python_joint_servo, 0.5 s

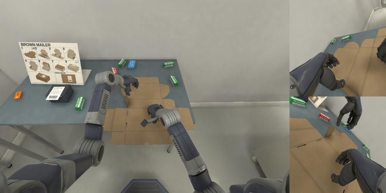R joints 5 8 -28 97 1 -61 6, 487 -42 47, 8 5 -100, 94 32 9, 42, tips 16 19 124, 21 76 125, 4 77 125, -12 80 122, -28 81 109. L joints -2 37 -5 71 27 -69 -32, 632 77 128, 12 -9 -99, -78 60 -15, 54, tips 15 -13 124, 21 -82 125, 4 -82 125, -12 -82 122, -28 -84 110. Torso joints 633. Base. Head 0 50. Camera 112 1 690, 64 0 -77, 0 -100 0
right.servo_j([0.084, 0.140, -0.494, 1.686, 0.013, -1.071, 0.104])
right.gripper.move(0.042)
right.move_thumb(0.016, 0.019, 0.124)
right.move_index(0.021, 0.076, 0.125)
right.move_middle(0.004, 0.077, 0.125)
right.move_ring(-0.012, 0.080, 0.122)
right.move_little(-0.028, 0.081, 0.109)
left.servo_j([-0.028, 0.653, -0.081, 1.241, 0.463, -1.198, -0.557])
left.gripper.move(0.054)
left.move_thumb(0.015, -0.013, 0.124)
left.move_index(0.021, -0.082, 0.125)
left.move_middle(0.004, -0.082, 0.125)
left.move_ring(-0.012, -0.082, 0.122)
left.move_little(-0.028, -0.084, 0.110)
torso.move(0.633)
base.move(0.000, 0.000, 0.000)
head.move(0.001, 0.872)

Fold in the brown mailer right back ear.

right.servo_j([0.361, 0.198, -0.334, 1.565, 0.679, -0.907, -0.675])
right.gripper.move(0.046)
right.move_thumb(0.015, 0.016, 0.124)
right.move_index(0.021, 0.077, 0.126)
right.move_middle(0.004, 0.078, 0.126)
right.move_ring(-0.012, 0.078, 0.122)
right.move_little(-0.028, 0.080, 0.109)
left.servo_j([-0.165, 0.369, -0.134, 1.566, 0.154, -1.215, -0.138])
left.gripper.move(0.058)
left.move_thumb(0.015, -0.011, 0.124)
left.move_index(0.021, -0.083, 0.125)
left.move_middle(0.004, -0.083, 0.125)
left.move_ring(-0.012, -0.084, 0.122)
left.move_little(-0.028, -0.086, 0.110)
